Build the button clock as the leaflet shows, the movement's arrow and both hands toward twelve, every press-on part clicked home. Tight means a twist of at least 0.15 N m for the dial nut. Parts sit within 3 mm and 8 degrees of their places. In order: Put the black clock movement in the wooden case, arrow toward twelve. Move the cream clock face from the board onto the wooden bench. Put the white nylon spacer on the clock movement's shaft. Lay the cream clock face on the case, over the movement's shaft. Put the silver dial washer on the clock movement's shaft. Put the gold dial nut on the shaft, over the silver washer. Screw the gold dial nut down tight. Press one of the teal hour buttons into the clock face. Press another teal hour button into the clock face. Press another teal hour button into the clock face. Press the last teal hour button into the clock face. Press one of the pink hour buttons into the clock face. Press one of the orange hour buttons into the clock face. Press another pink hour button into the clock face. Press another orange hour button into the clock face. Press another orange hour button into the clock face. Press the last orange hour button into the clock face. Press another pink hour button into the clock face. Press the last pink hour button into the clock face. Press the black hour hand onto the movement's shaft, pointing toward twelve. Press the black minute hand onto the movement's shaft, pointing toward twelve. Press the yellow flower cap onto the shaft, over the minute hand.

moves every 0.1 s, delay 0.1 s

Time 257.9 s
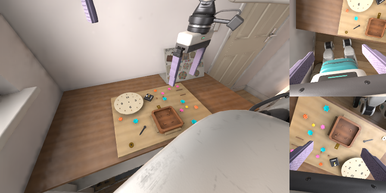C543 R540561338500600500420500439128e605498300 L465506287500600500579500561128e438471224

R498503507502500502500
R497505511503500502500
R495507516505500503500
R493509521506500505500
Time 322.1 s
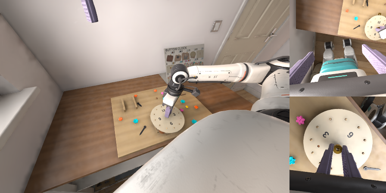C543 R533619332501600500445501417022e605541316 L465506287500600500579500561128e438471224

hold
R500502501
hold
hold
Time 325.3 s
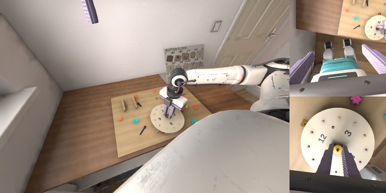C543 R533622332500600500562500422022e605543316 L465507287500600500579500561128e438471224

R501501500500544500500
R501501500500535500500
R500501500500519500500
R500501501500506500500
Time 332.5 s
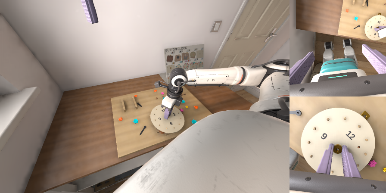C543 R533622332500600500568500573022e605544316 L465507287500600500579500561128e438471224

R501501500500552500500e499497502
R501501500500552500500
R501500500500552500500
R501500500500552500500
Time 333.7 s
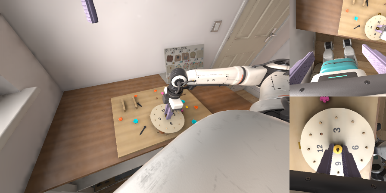C543 R533622332500600500511500401022e605543316 L465507287500600500579500561128e438471224

hold
hold
R500500500500500500511
hold
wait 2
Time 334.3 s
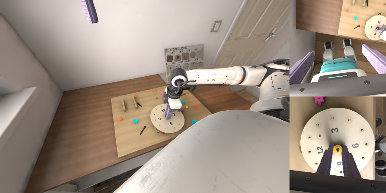C543 R533622332500600500505500400022e605543316 L465507287500600500579500561128e438471224

hold
hold
R500500500500498500500
R500500500500492500500
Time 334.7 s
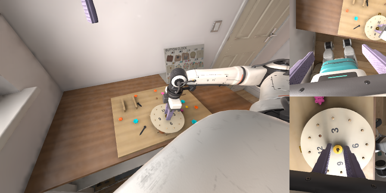C543 R533622332500600500505500400033e605543316 L465507287500600500579500561128e438471224

R500500500500485500500
R500500500500476500500
R500500500500468500500
R500500500500459500500
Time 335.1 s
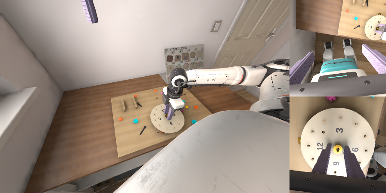C543 R533622332500600500534500406033e605543316 L465507287500600500579500561128e438471224

R500500500500451500500
R500500500500448500500
R500500500500448500500
R500500500500448500500
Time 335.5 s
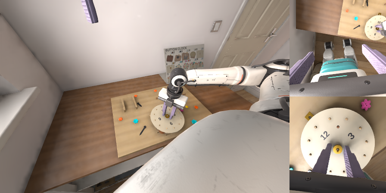C543 R533622332500600500589500454033e605543316 L465507287500600500579500561128e438471224

R500500500500448500500
R500500500500448500500
R500500500500448500500
R500500500500448500500
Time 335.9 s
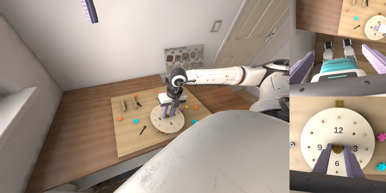C543 R533622332500600500595500532033e605544316 L465507287500600500579500561128e438471224

R500500500500448500500
R500500500500448500500e500497501
R500500500500448500500
R500500500500448500500
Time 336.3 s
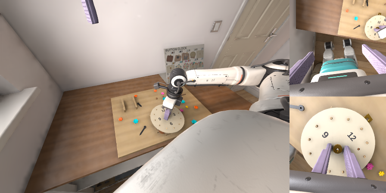C543 R533622332500600500542500591033e605543316 L465507287500600500579500561128e438471224

R500500500500448500500
R500500500500448500500
R500500500500448500500
R500500500500448500500
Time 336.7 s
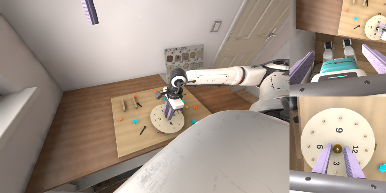C543 R533623332500600500464500593033e605543316 L465507287500600500579500561128e438471224

R500500500500448500500
R500500500500448500500
R500500500500448500500
R500500500500448500500
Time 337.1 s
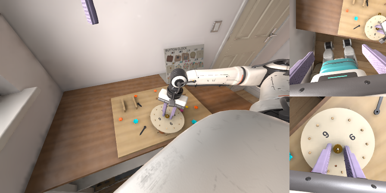C543 R533623332500600500408500538033e606543316 L465507287500600500579500561128e438471224

R500500500500448499500
R500500500500448499500
R500500500500449500500
R500500500500456500500
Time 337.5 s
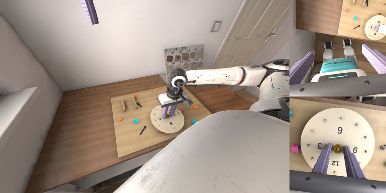C543 R533623332500600500408500460033e605544316 L465507287500600500579500561128e438471224

R500500500500466500500
R500500500500480500500
hold
hold
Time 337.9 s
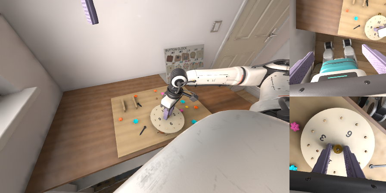C543 R533623332500600500433500426033e606543316 L465507287500600500579500561128e438471224

R500500500500501500483
hold
hold
hold
hold
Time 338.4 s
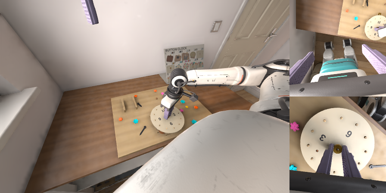C543 R533623331500600500433500426023e606543316 L465507287500600500579500561128e438471224

hold
R500500501500501500492
R500501501500507500500
R500501501500516500500
R500501501500525500500
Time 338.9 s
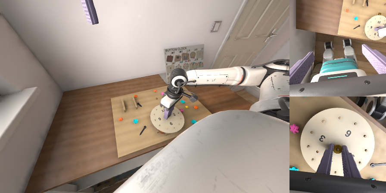C543 R533623332500600500427500432022e606543316 L465507287500600500579500561128e438471224

R500501501500532500500
R500501501500541500500
R500501501500549500500e500498502
R500501501500552500500
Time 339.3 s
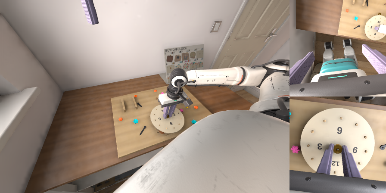C543 R533623332500600500402500480022e606544316 L465507287500600500579500561128e438471224

R500501501500552500500
R501501500500553500500
R501501500500553500500
R501501500500552500500
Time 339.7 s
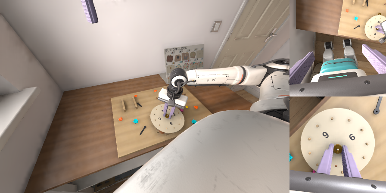C543 R533622332500600500418500557022e605543316 L465507287500600500579500561128e438471224

R501501500500552500500
R501501500500552500500
R501501500500552500500
R501501500500552500500
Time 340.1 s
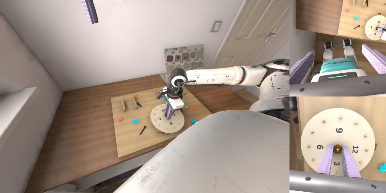C543 R533622332500600500484500599022e605543316 L465507287500600500579500561128e438471224

R501501500500552500500
R501501500500552500500
R501501500500552500500
R501501500500552500500
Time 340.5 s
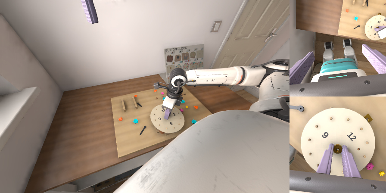C543 R533622332500600500560500580022e605544316 L465507287500600500579500561128e438471224

R501501500500553500500
R501501500500553500500
R501501500500552500500
R501501500500552500500e500497501
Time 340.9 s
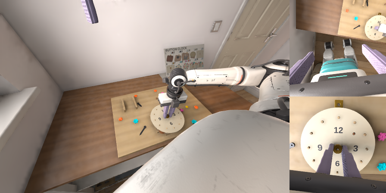C543 R533622332500600500599500511022e605544316 L465507287500600500579500561128e438471224

R500501500500552500500
R500501500500552500500
R500501500500552500500
R501501500500552500500
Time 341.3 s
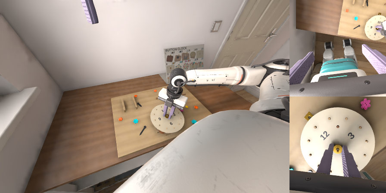C543 R533623332500600500577500436022e605543316 L465507287500600500579500561128e438471224

R501501500500551500500
R500501500500544500500
R500500500500535500500
R500500500500520500500
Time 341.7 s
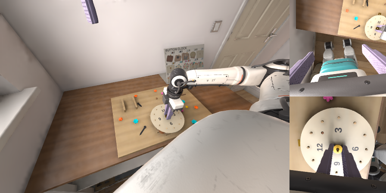C543 R533623332500600500516500401022e606543316 L465507287500600500579500561128e438471224

hold
hold
R500500500500500500511
hold
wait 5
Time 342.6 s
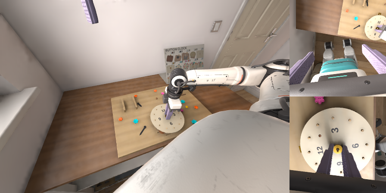C543 R533623332500600500505500400022e605543316 L465507287500600500579500561128e438471224

hold
R500500500500499500500
R500500500500492500500
R500500500500484500500
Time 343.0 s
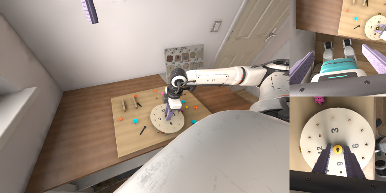C543 R533623332500600500506500400033e605543316 L465507287500600500579500561128e438471224

R500500500500475500500
R500500500500468500500
R500500500500459500500
R500500500500451500500
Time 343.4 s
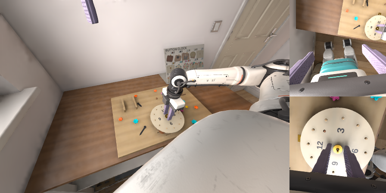C543 R533623332500600500541500409033e605543316 L465507287500600500579500561128e438471224

R500500500500448500500
R500500500500447500500
R500500500501447500500
R500500500501448500500
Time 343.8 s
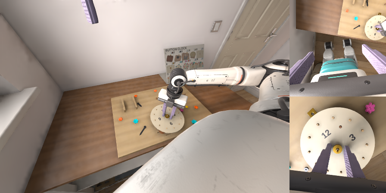C543 R533623332500600499593500464033e605544316 L465507287500600500579500561128e438471224

R500500500500448500500
R500500501500447500500
R500500500500447500500
R501500500500448500500
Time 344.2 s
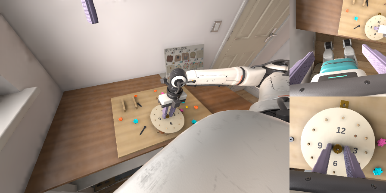C543 R533623332500600500590500544033e605544316 L465507287500600500579500561128e438471224

R500500500500448500500e500496502
R500500500500447500500
R500500501500447500500
R500500499499447500500
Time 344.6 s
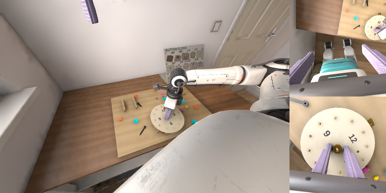C543 R533622332500600501530500595033e605543316 L465507287500600500579500561128e438471224

R500500500500447500500
R500500500500449500500
R500500500500456500500
R500500500500465500500
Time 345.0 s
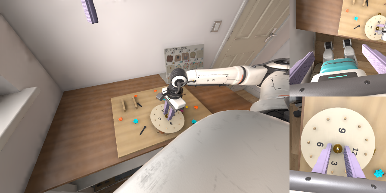C543 R533622332500600500452500588033e605543316 L465507287500600500579500561128e438471224

R500500500500480500500
hold
R500500500500499500500
R500500500500500500483
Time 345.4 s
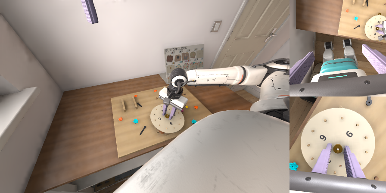C543 R533622332500600500426500567033e606543316 L465507287500600500579500561128e438471224

hold
hold
hold
hold
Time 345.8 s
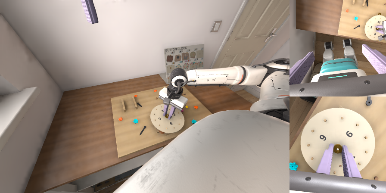C543 R533622332500600500426500567023e606543316 L465507287500600500579500561128e438471224

hold
R500500500500501500492
R500500500500508500500
R500501500500516500500
R500501500500524500500
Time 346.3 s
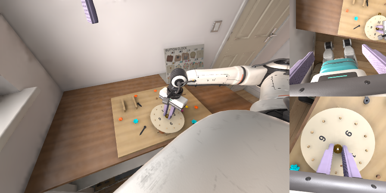C543 R533622332500600500432500573022e606543316 L465507287500600500579500561128e438471224

R500501500500532500500
R500501500500541500500
R500501500500547500500
R500501500500550500500
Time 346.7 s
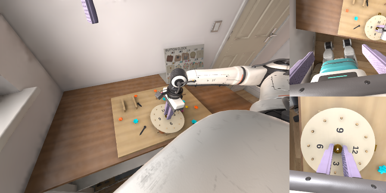C543 R533623332500600500480500598022e605543316 L465507287500600500579500561128e438471224

R500501500500551500500
R500501500500552500500
R500501501500552500500
R500501501500551500500
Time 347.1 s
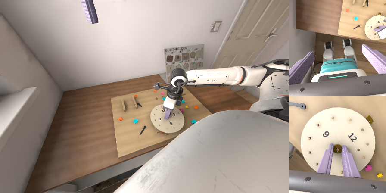C543 R533623332500600500556500583022e605543316 L465507287500600500579500561128e438471224

R500501501500551500500
R500501501500552500500
R500501501500550500500
R500501501500544500500
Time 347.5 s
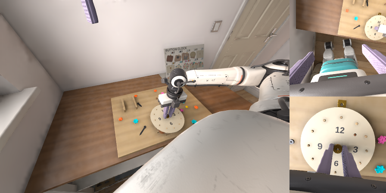C543 R533623332500600500598500519022e605544316 L465507287500600500579500561128e438471224

R500501501500535500500
R501501501500520500500
R501501501500507500500
hold
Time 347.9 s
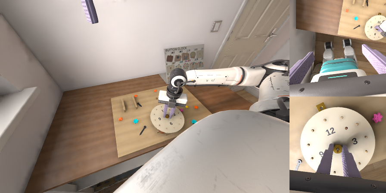C543 R533623332500600500598500478022e605544316 L465507287500600500579500561128e438471224

hold
R501501501500501500511
hold
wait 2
R500500500
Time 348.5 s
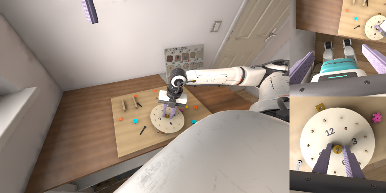C543 R533623332500600500597500477033e605544316 L465507287500600500579500561128e438471224

hold
R499496499
R500490500
R502484500
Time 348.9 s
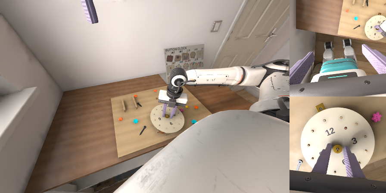C543 R533621332500600500597500477033e605544316 L465507287500600500579500561128e438471224

R505480499
R515482498499498500500
R529489496498496501500
R540495495497495501507
